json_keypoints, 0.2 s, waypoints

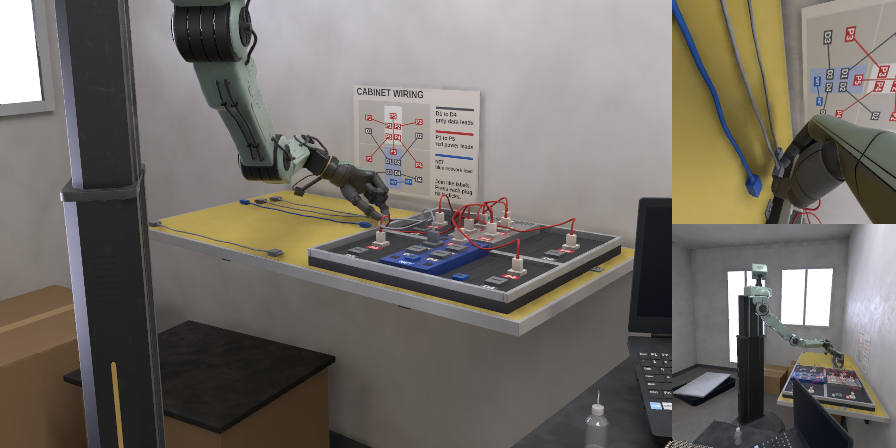R 492 559 33, 49 -58 -66, 77 64 0, 7, tips 19 39 148, 21 77 150, 8 53 82, -13 48 73. Base. Camera 61 -1481 531, 15 96 -24, 99 -16 -2
{"arm": {"points": [433.8, 628.7, 111.3, 481.7, 550.6, 32.7, 502.5, 568.0, 32.7], "thumb": [18.5, 38.6, 148.5], "index": [20.7, 76.9, 150.2], "middle": [8.4, 52.9, 82.0], "ring": [-13.3, 48.4, 73.3]}, "base": [0.0, 0.0, 0.000]}

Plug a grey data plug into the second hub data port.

{"arm": {"points": [449.9, 607.1, 139.9, 496.1, 532.0, 57.9, 511.9, 544.3, 58.0], "thumb": [19.5, 46.6, 146.5], "index": [21.7, 66.9, 148.2], "middle": [8.4, 52.9, 78.0], "ring": [-13.3, 49.4, 70.3]}, "base": [0.2, 0.0, 0.000]}
